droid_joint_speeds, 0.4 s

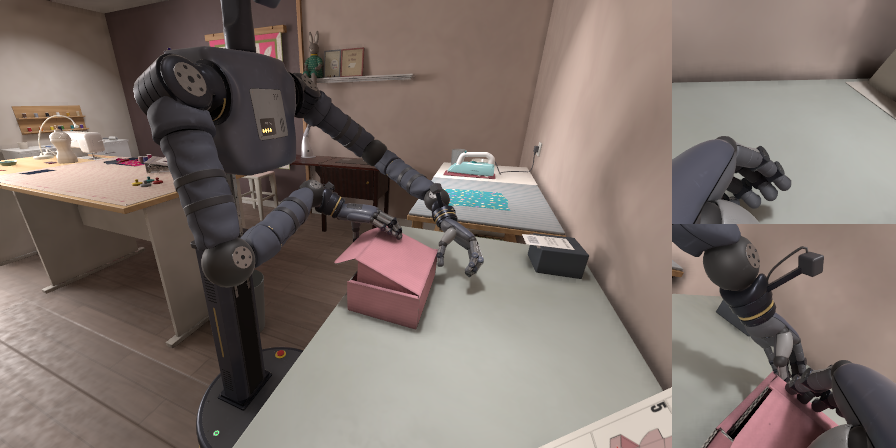R joints 25 15 -84 116 -33 -82 76, 382 83 962, 40 16 -90, 88 19 43, 96, tips 16 -21 120, 21 107 124, 4 108 125, -12 107 121, -28 104 102. L joints 43 38 -68 76 106 -23 6, 584 88 923, -13 -74 -66, -98 17 0, 52, tips 14 -17 124, 21 -84 126, 5 -84 125, -13 -85 122, -28 -87 109. Torso joints 836. Base. Camera 602 -665 1316, -39 84 -37, 91 42 -1

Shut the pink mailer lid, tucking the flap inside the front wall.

[0.12, -0.01, 0.12, -0.02, 0.10, 0.07, -0.09, 0.01, -0.001, 0.015, 0.004, 0.000, -0.003, 0.002, 0.000, -0.003, 0.001, 0.000, 0.000, 0.000, 0.000, 0.000, 0.000, 0.00, 0.01, -0.01, 0.02, -0.01, 0.01, 0.02, 0.30, 0.002, 0.015, -0.002, 0.000, 0.000, 0.000, 0.000, 0.000, 0.000, 0.000, 0.000, 0.000, 0.000, 0.000, 0.000, 0.000, 0.000, 0.000, 0.000]
